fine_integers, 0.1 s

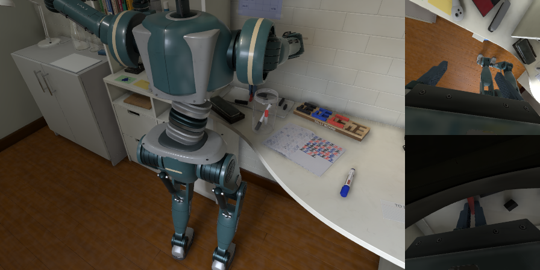R 548 -103 24, 0 0 -100, -22 -98 0, 10. L 313 337 354, 0 0 -100, 0 -100 0, 110. Base. Camera -684 -364 756, 71 33 -63, 38 -92 -5
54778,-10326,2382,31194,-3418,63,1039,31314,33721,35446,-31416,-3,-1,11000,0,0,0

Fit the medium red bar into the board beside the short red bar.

54791,-10327,3589,31196,-3420,70,40,31309,33721,35451,-31416,-4,-3,11000,-3,7,1
